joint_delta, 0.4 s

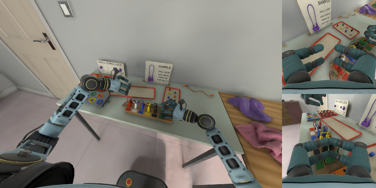R joints 10 30 -24 112 83 -45 41, 481 -19 74, 38 89 -25, 92 -40 0, 0, tips 19 -4 111, 19 7 112, -19 6 110, -19 -6 110. L joints 16 44 -7 117 71 -59 72, 545 185 144, 63 -62 -47, -70 -72 0, 21, tips 19 19 109, 19 -19 109, -19 -19 109, -19 19 109. Torso joints 589. Base. Camera 128 19 513, 69 16 -71, 22 -97 0

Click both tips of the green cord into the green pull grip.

R497496499495504502491500t500504497i500493495m500495497r500505497 L486500508508520504485500t500499500i500501500m500500500r500500500 B500500500
